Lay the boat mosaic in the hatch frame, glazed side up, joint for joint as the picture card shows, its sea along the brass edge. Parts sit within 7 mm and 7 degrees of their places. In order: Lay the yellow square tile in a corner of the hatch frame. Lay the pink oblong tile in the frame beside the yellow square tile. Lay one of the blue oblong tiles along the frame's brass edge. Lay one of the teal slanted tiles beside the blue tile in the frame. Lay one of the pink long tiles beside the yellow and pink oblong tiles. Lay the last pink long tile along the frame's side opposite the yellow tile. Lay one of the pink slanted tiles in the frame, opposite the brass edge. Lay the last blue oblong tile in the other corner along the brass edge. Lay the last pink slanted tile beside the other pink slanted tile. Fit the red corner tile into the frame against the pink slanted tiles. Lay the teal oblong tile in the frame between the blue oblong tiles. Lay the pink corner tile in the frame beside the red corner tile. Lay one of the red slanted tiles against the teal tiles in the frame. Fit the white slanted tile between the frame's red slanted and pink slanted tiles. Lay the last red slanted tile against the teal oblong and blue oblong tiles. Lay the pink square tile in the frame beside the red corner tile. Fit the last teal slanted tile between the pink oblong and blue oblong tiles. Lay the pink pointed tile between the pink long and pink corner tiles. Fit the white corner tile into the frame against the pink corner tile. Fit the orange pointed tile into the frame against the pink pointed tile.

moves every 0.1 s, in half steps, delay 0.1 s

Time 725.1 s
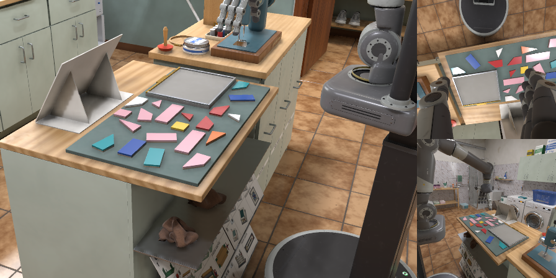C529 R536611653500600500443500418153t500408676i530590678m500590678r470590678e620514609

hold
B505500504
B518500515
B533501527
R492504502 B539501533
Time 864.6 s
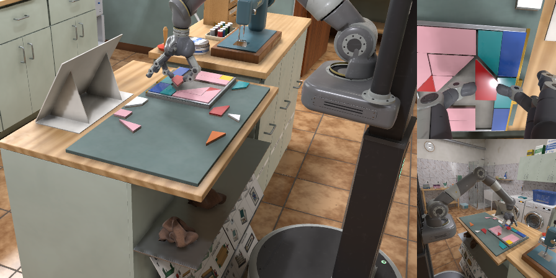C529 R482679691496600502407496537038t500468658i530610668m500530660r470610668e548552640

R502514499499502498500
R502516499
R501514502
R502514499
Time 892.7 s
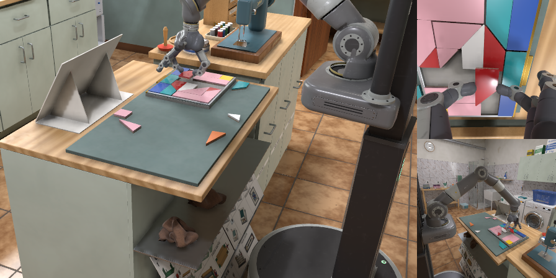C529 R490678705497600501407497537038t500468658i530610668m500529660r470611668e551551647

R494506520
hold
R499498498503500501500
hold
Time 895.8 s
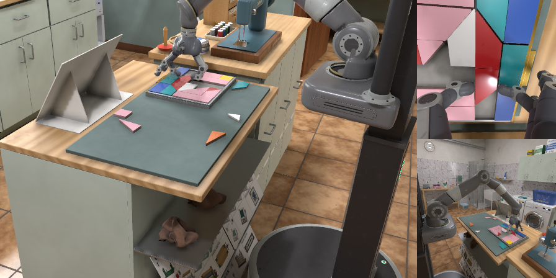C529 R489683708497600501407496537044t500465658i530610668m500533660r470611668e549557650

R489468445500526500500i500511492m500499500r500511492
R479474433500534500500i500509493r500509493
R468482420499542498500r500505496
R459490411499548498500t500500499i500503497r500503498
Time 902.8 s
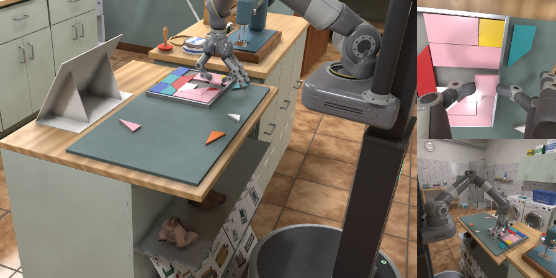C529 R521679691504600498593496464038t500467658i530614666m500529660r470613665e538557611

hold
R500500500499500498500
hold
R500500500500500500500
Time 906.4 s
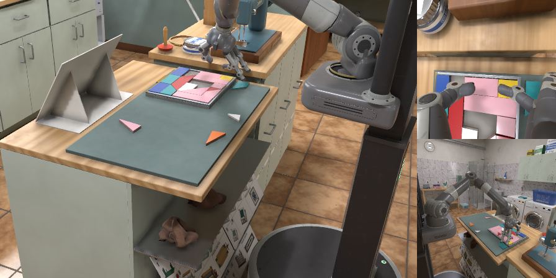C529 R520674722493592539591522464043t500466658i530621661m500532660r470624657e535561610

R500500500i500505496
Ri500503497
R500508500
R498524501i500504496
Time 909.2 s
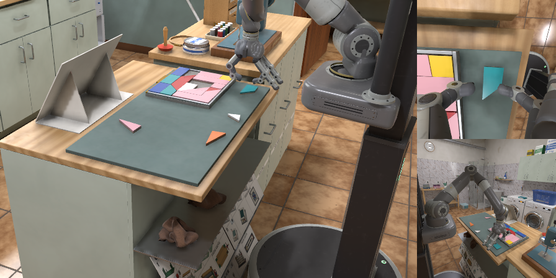C529 R550682696502600502593498463043t500466658i530624657m500532660r470624657e544549619

R504502498
hold
hold
R504508500500502500500
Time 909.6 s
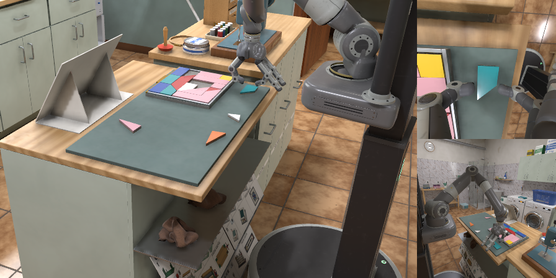C529 R552683695504600498593496463043t500466658i530624657m500532660r470624657e544550621

R507514501500504500500
R504516500
R500516500
R500514500
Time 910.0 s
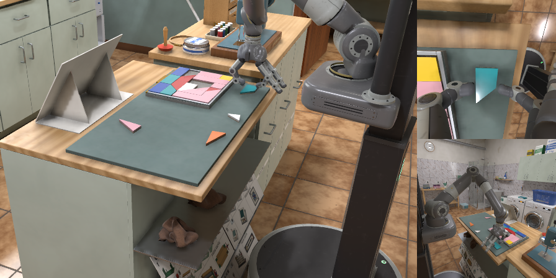C529 R553685695504600498592496461043t500466658i530624657m500532660r470624657e543552622

R500512500
R500508500
hold
hold
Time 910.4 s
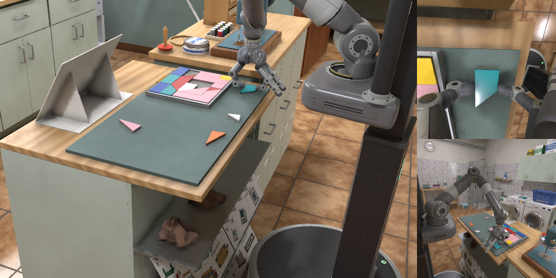C529 R553688695504600498592496461043t500466658i530624657m500532660r470624657e542553623

Rt500505501m500496500
Rt500506501m500495500
Rt500506500m500495500
Rt500501499m500498499
R502502499i500495504m500497498r500497502
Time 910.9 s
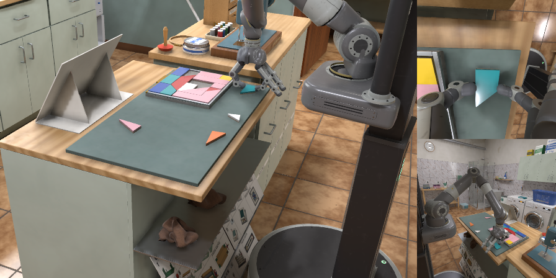C529 R553688695504600498592496461039t500469659i530624657m500530661r470624657e542553623

Ri500493506m500497498r500495504
Rt500501499i500492506r500495504
Ri500493506r500492506
Ri500493505r500492506
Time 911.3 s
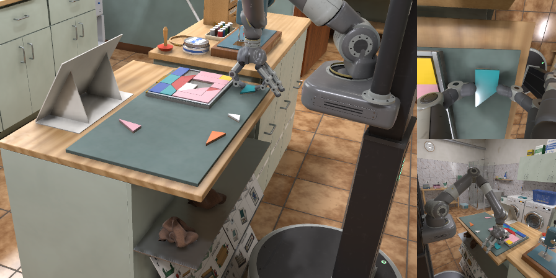C529 R553688695504600498592496461039t500468658i530618662m500530660r470620661e542553623

R500500500i500494504r500493505
R500498500
R500496500r500497502
R500496500
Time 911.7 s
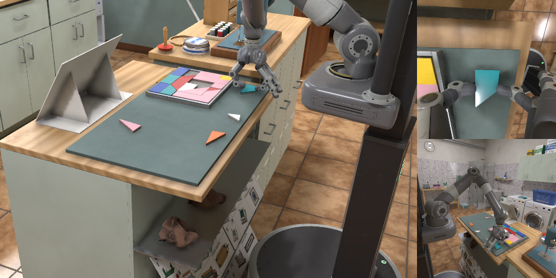C529 R553688695504600498592496461039t500468658i530611668m500530660r470612667e542553623

R500496500
R499492503
R488476508
R473460513
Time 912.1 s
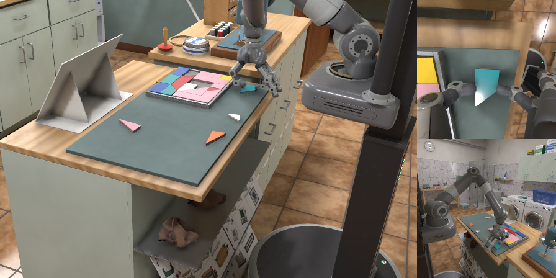C529 R553687695504600498592496461038t500468658i530610668m500529660r470611668e542552623

R455456522
R441462529
R430474538
R421486543
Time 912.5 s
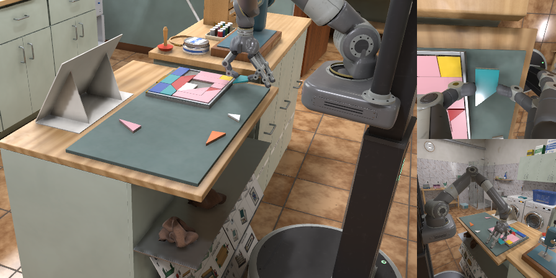C529 R544678700504600498592496461038t500468658i530610668m500529660r470611668e542552621

R416494543
R416498543
R418500542
R416500543501498502500
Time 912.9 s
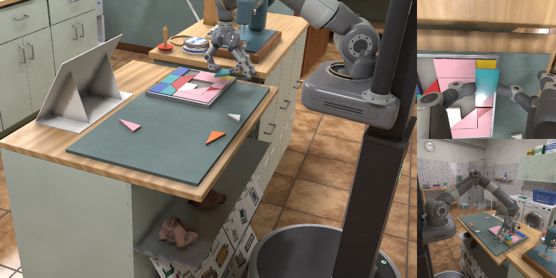C529 R526676709505600498592495461038t500468658i530610668m500529660r470611668e538560625

R416502543
R418504542
R425508538
R436510533
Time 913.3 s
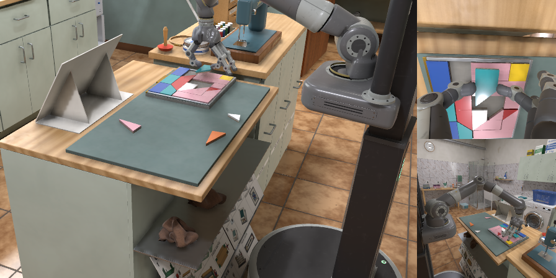C529 R507676719505600498592495462038t500468658i530610668m500529660r470611668e534571633

R454512524
R468512517
R484506508
R495500503
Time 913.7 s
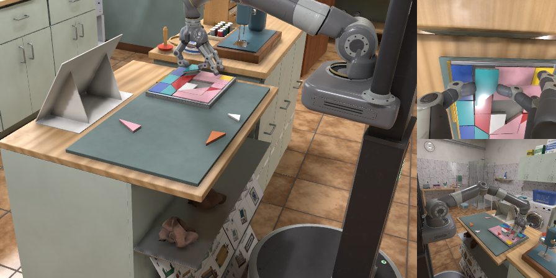C529 R496679724505600498592495462038t500468658i530610668m500529660r470611668e533579641

hold
hold
R502506499500498500500
R501510497499498498500
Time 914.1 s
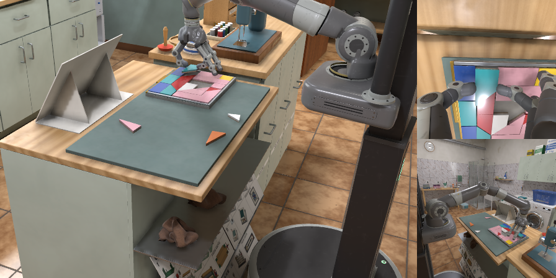C529 R495679725504600498592496462038t500468658i530610668m500529660r470611668e533580641

R499512498
R500512500
R500514500
R500512500
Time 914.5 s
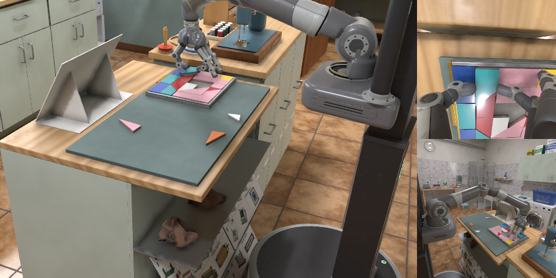C529 R495682724505600498593495463039t500468658i530610668m500529660r470611668e532581641

R500506500
R503500501
hold
R500500500
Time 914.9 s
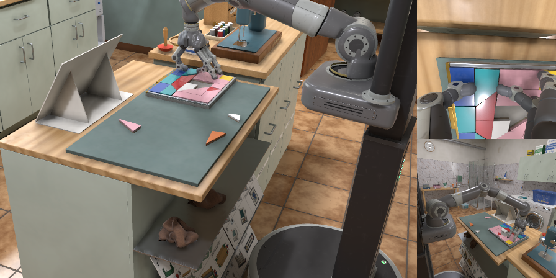C529 R495684724505600498593495463038t500468658i530610668m500530660r470611668e532582642

hold
Rt500503499m500498500
Rt500502499
Rt500501500m500499500
Rt500499500m500500499
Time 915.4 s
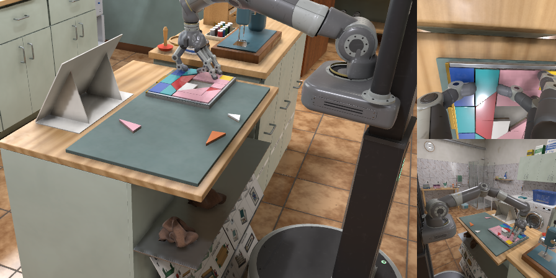C529 R495684724505600498593495463038t500468658i530610668m500530660r470611668e532582642

Rt500497500m500502499
hold
hold
hold
